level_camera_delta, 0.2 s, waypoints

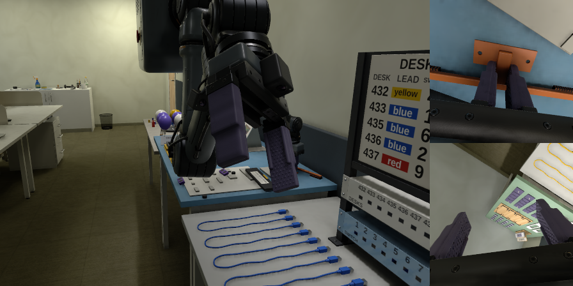R 47 101 298, 8 74 -67, 61 49 62, 94. L 366 470 1390, 8 100 5, -58 0 82, 18. Base. Camera 490, 0 25 97, 100 -1 0

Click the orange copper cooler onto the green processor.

R500500500 L500500500500500500493
